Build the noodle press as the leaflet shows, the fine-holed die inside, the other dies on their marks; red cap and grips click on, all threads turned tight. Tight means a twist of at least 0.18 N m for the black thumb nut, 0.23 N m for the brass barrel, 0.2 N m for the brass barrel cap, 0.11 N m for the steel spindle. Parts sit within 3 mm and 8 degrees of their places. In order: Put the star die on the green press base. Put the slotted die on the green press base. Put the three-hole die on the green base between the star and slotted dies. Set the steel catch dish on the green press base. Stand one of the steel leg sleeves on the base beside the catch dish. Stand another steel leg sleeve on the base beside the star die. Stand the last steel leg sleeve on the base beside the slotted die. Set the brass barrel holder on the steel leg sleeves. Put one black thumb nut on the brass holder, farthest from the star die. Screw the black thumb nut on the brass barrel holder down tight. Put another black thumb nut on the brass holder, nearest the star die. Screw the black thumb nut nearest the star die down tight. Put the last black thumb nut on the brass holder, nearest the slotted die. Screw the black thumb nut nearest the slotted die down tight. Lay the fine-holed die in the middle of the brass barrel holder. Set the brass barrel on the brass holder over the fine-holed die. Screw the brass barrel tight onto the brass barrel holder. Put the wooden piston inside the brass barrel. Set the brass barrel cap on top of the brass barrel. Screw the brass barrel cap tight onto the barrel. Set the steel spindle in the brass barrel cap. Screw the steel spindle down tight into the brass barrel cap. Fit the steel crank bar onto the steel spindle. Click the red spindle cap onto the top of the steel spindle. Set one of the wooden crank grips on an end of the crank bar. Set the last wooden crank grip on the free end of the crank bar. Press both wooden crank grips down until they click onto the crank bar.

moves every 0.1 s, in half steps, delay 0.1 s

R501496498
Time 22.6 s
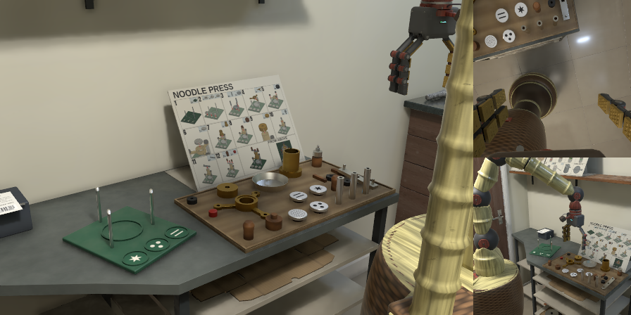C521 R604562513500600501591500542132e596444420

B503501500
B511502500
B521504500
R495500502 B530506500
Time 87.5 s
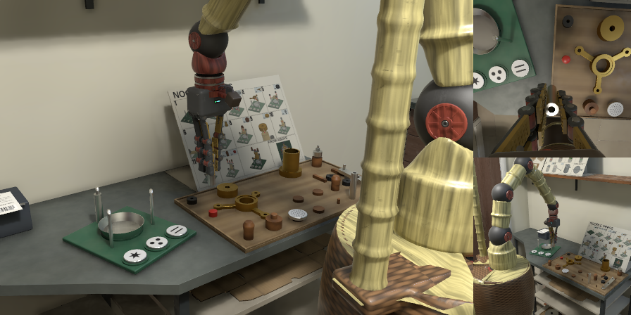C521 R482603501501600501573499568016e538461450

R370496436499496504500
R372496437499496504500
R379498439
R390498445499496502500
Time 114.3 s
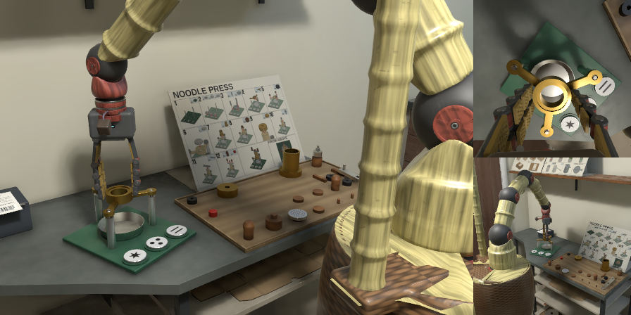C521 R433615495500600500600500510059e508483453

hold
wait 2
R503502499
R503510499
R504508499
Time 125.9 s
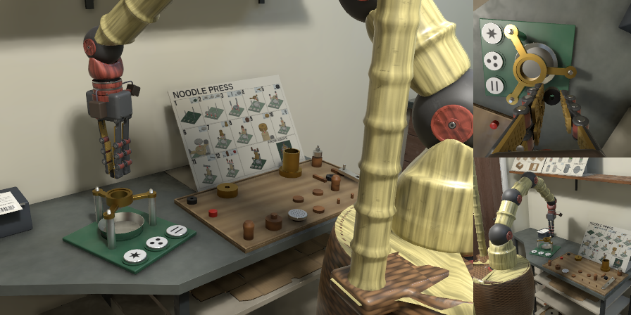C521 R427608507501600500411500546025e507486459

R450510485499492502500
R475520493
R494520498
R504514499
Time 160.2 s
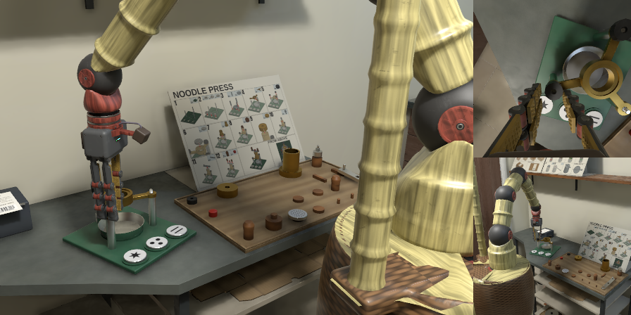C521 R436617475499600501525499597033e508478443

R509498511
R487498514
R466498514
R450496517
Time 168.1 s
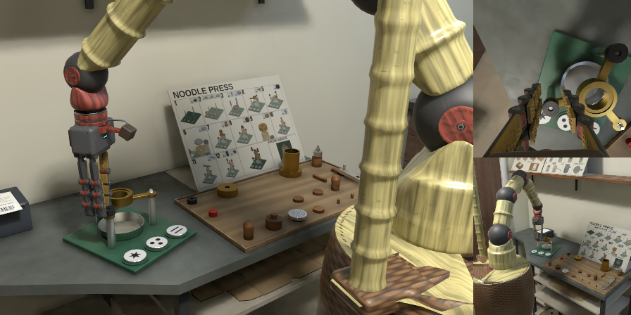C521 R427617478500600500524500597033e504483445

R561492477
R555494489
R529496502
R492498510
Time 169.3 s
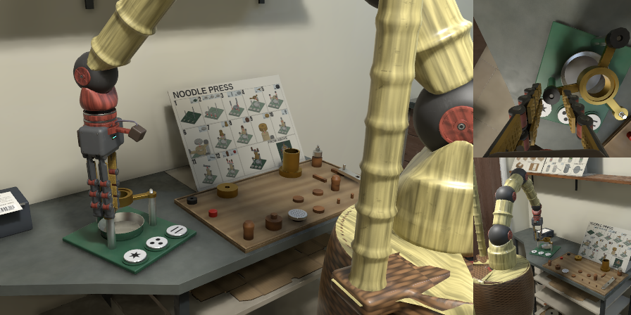C521 R432616477500600501525499597033e507480444

hold
R504496499
hold
hold
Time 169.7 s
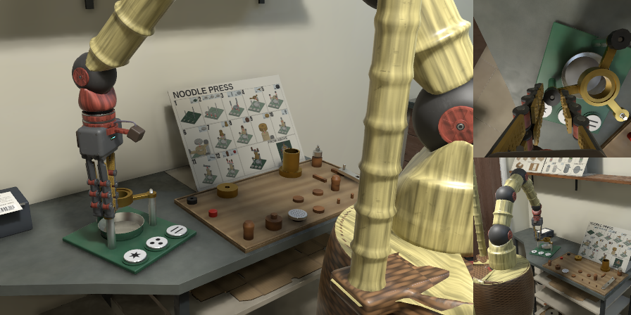C521 R432617477500600501524500597026e507480444

hold
R504496501500508500500
R504496499500550500500
R504496499502594501500
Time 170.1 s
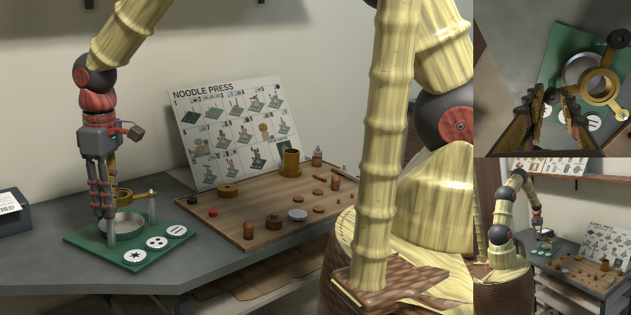C521 R432617477500600501526500597025e507480444

R504496499502618501500
R504496499500624500500
R504496499500626500500
R504496499500626500500
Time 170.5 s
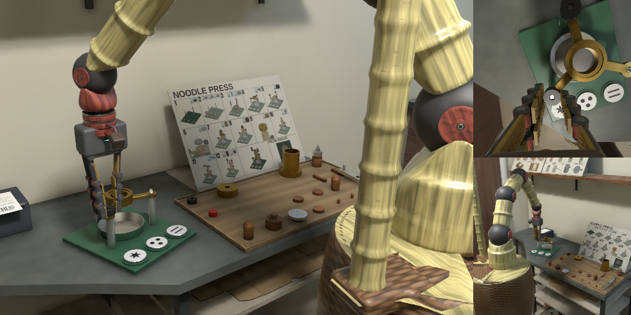C521 R432617477500600501584500554025e507480444

R504496499500626500500
R503496499500618500500
R504496501500578500500
R506496502
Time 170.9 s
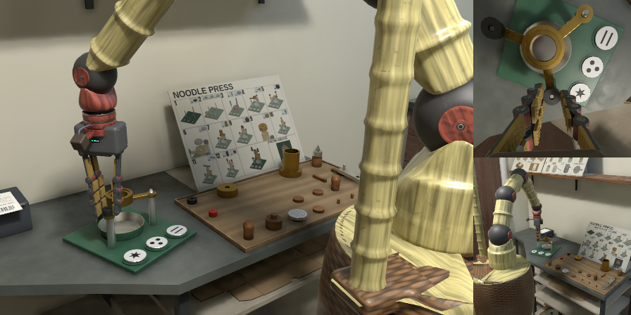C521 R432617476500600500596500472026e507480444

hold
R504496499
R503496499501502498520
hold
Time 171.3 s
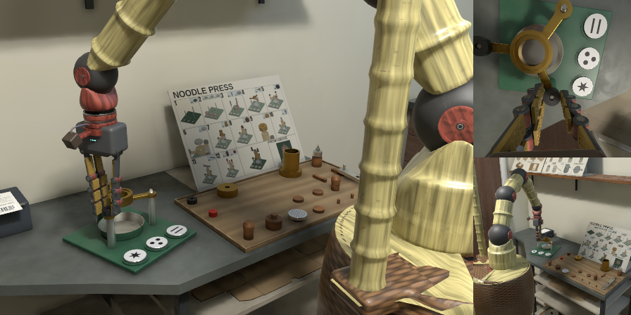C521 R432617477499600500591501459025e507480444

Re487502502
hold
hold
R503496499
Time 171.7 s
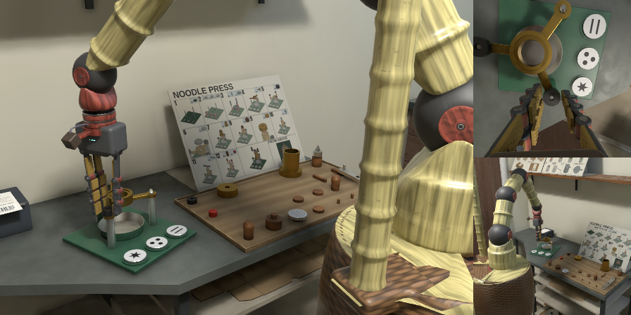C521 R432617477500600500591500458034e506480444

hold
hold
R503492499502498501500
R504470501502488501500
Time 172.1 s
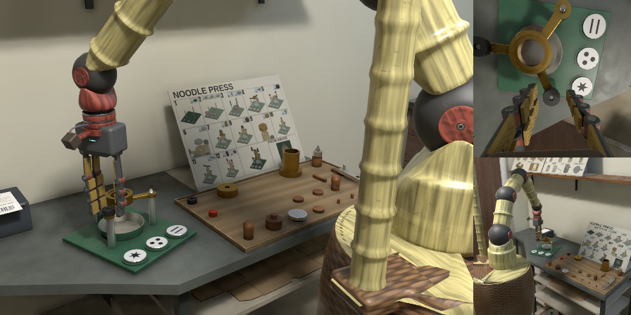C521 R432617477500600500591500458046e506480444

R508450507499474502500
R526446536497454501500
R550462568498436499500
R565482599500418500500
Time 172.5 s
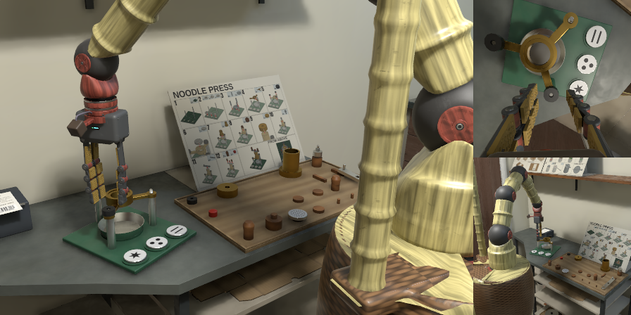C521 R434610479499600500597501475046e510476445

R575498615500408500500
R578506618501402498500
R580508619501400498500
R578512616500400500500
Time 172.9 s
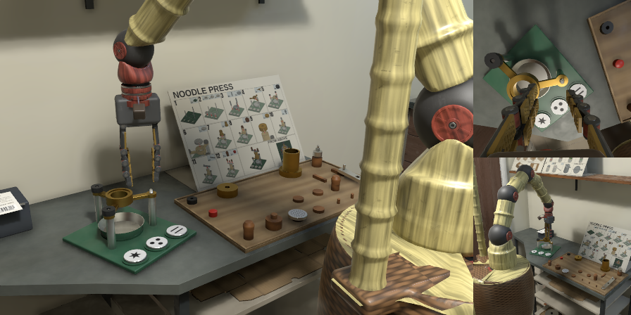C521 R448608502500600500593500536046e518475455

R578516616500402500500
R573520608502408501500
R564526596503418499500
R547536571503430499500
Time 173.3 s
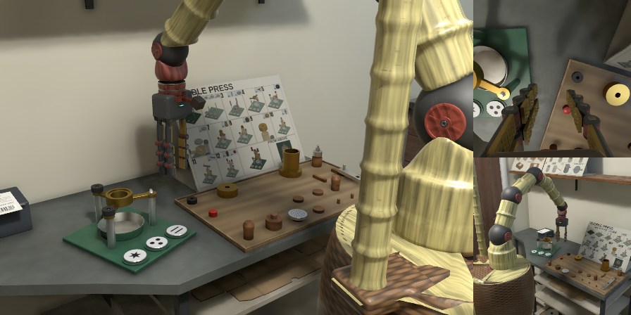C521 R464612526500600499549501587046e524478468

R532546547502442501500
R518546521502460501500
R509538505502476501500
R501520498
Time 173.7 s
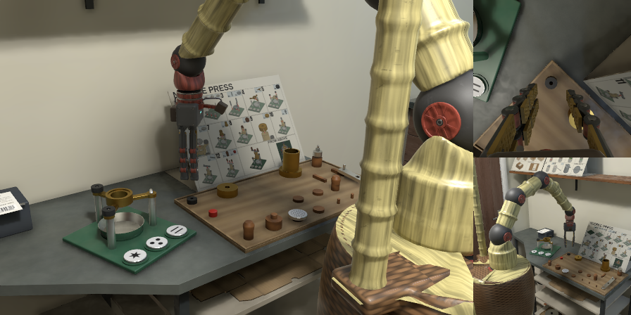C521 R471620537500600500512500599046e525485476

R501504498
hold
hold
R501518496500466500500
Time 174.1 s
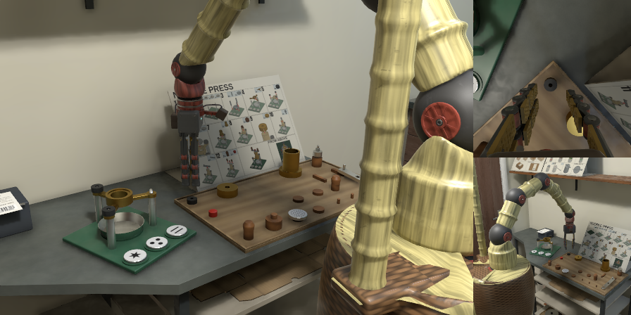C521 R471624537500600500505500600046e524486477

R499538496500434500500
R500554494500424500500
R499548497500436500500
R502540494500462500500
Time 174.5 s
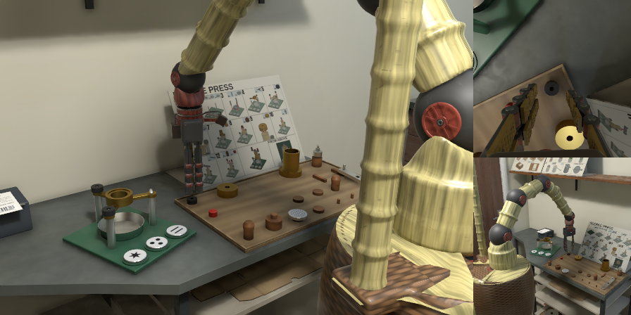C521 R470631537500600501470500595046e522491478

R503524499
R503510499
hold
hold
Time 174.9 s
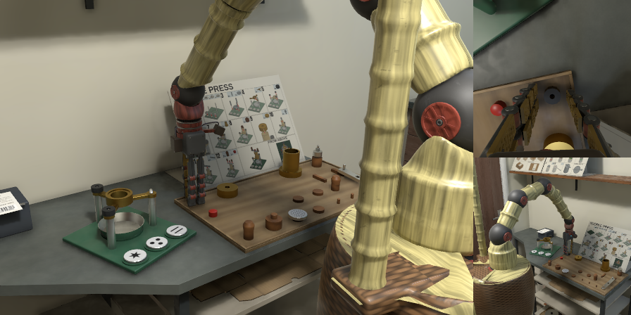C521 R471638536501600500455500589046e520495480

hold
hold
hold
R502496501
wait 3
R503498499500500500460
R503498499500500500460
R503498499500500500460
hold
hold
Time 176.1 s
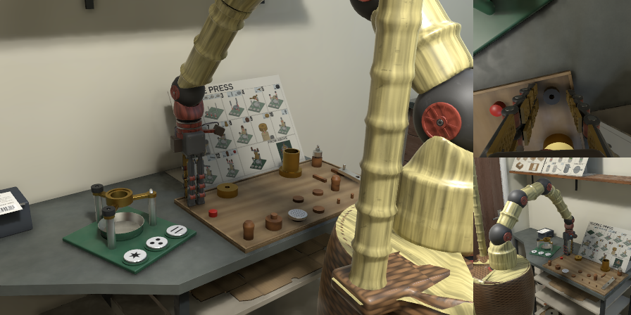C521 R470638536500600501455500589046e520495480

R503496499499500502460
R501494498499500502464
hold
R503496499
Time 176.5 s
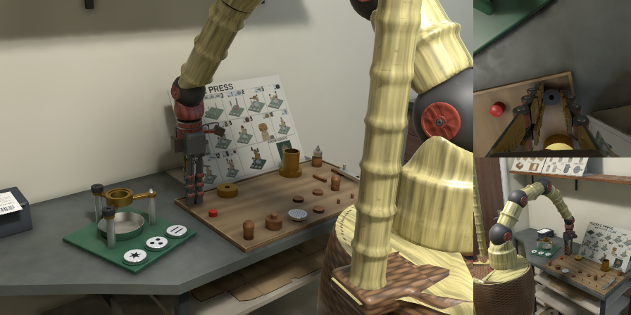C521 R470638536500600500455500589026e520495480

hold
hold
hold
R497468490500496500500
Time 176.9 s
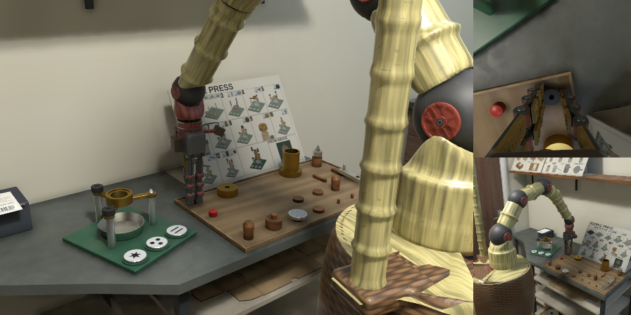C521 R470638536500600500455500589025e520495480

R489440477500494500500
R471414450502492501500
R458412420500490500500
R446412405500488500500
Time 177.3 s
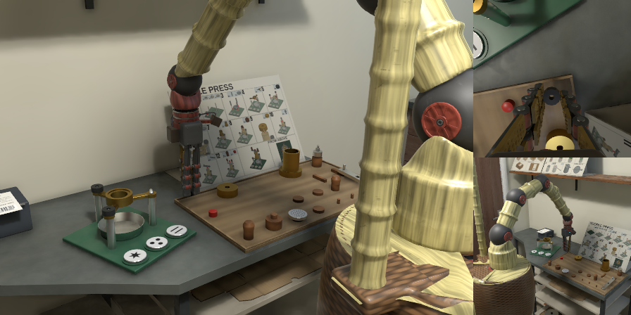C521 R467629532500600501452499588025e521488475

R444420405498488499500
R449434415498490499500
R458448426498492499500
R468468440497494501500
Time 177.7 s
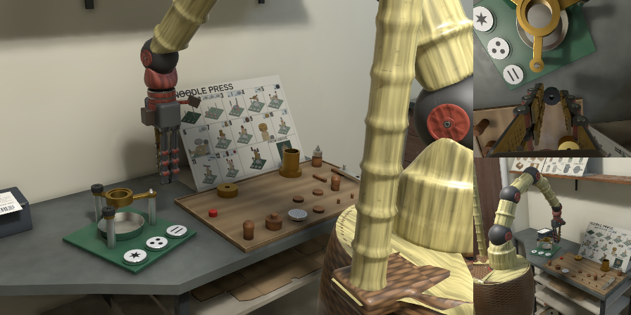C521 R456613513500600502445499584025e520477461

R478484454497494501500
R488504473
R498518489
R503516497
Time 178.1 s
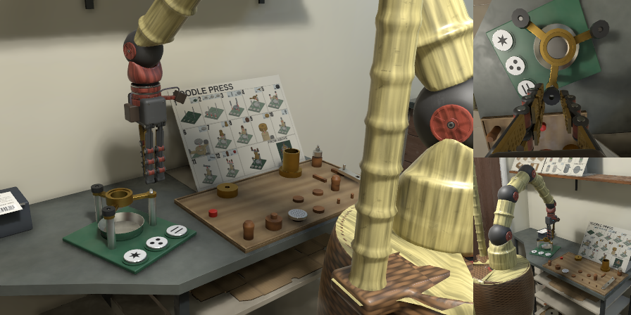C521 R450609503500600501442499581025e519475456

hold
hold
hold
hold
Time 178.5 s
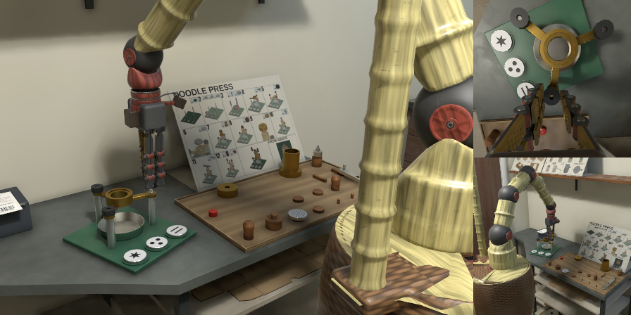C521 R450612503499600500442499581025e518476456

hold
R501504503
R501508504
R501510503
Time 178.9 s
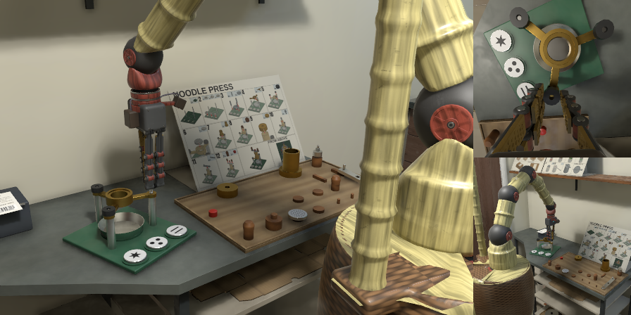C521 R450613503499600500442499581025e518476456

R502506501
R503506499
R503506499
hold
